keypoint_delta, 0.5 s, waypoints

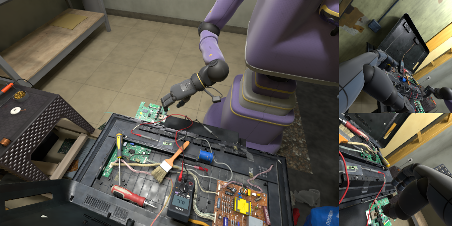R 13 490 394, -37 93 8, -87 -32 -37, 43, tips 17 11 105, 26 70 106, 7 70 106. L 544 406 311, -94 3 33, 33 -8 94, 83, tips 17 11 104, 26 -92 107, 7 -92 107. Camera 626, 0 81 59, 100 0 0

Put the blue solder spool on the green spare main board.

R590516390445469555476480496t500500500i500500500m500500500 L500500500
